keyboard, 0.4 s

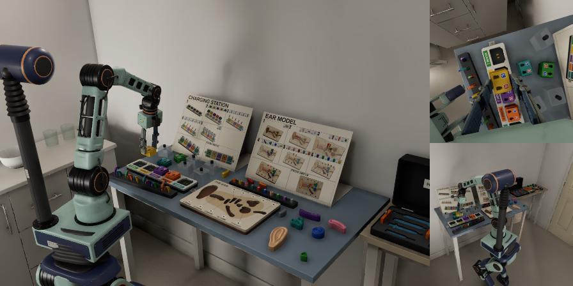R -341 803 1840, -15 98 14, 67 0 75, 49. Base. Camera 935, -2 40 92, 100 5 0

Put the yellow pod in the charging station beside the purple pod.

> a5 f48 w6 x9
